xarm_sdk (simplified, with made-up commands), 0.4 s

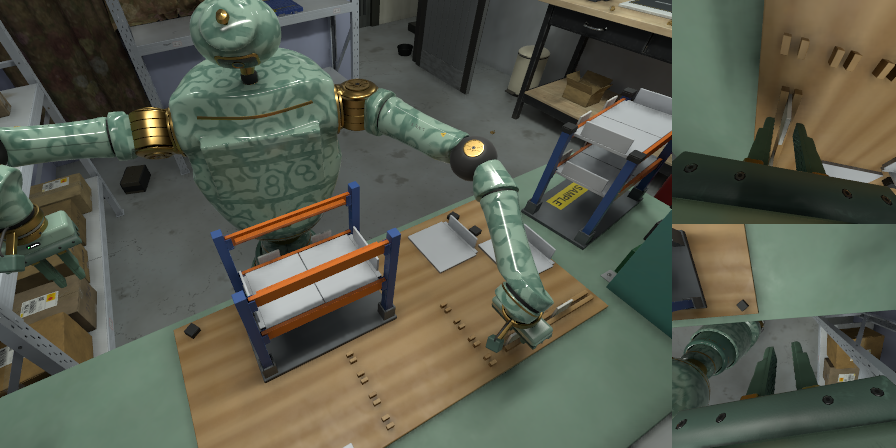R 392 -381 295, 0 0 -100, 41 -91 0, 21. L 576 484 57, -9 33 -94, -96 -26 0, 25. Base. Camera 883 43 813, -69 11 -71, 20 98 -5
right.set_servo_cartesian([392.2, -380.6, 295.1, 179.9, 0.1, 24.1])
right.set_gripper_position(159)
left.set_servo_cartesian([576.1, 483.9, 56.6, 179.8, 20.4, -74.7])
left.set_gripper_position(195)
base.move(0.0, 0.0, 0.0)

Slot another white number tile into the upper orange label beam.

right.set_servo_cartesian([392.1, -380.6, 295.2, 179.9, 0.1, 24.1])
left.set_servo_cartesian([575.8, 484.1, 55.6, 179.7, 20.2, -74.8])
left.set_gripper_position(2)
